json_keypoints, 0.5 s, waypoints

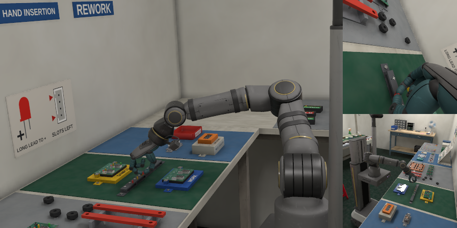R 549 -39 47, 12 -14 -98, 82 57 2, 0, tips 15 31 90, 16 46 92, 6 36 57. Camera -210 995 527, 51 -83 -23, -86 -51 -7
{"arm": {"points": [535.1, -22.8, 164.7, 541.2, -44.8, 46.4, 557.6, -33.4, 46.9], "thumb": [14.5, 31.4, 90.3], "index": [15.6, 45.5, 91.8], "middle": [5.7, 36.4, 57.4]}}

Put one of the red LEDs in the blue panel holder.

{"arm": {"points": [471.6, -87.9, 162.7, 491.2, -96.8, 44.2, 495.4, -76.8, 45.2], "thumb": [14.7, 33.5, 89.5], "index": [15.9, 43.6, 91.6], "middle": [5.6, 36.4, 57.3]}}
